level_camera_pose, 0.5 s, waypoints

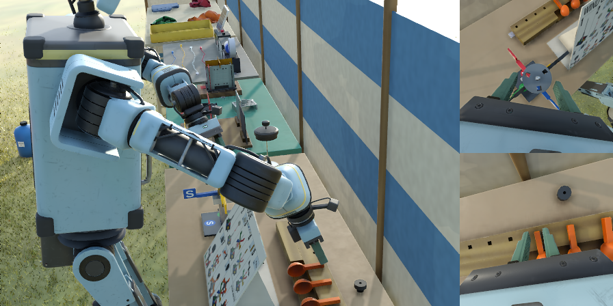R 168 863 1263, 36 93 4, 12 -1 -99, 26. L -94 723 1571, 36 85 -38, -70 -1 -71, 73. Base. Camera 1644, -3 41 91, 100 7 0
R542716566536593504512499401026 L476681643536585462430499429073 B500500500

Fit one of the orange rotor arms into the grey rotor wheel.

R542720566536593504512499401000 L483676660543586472447499415060
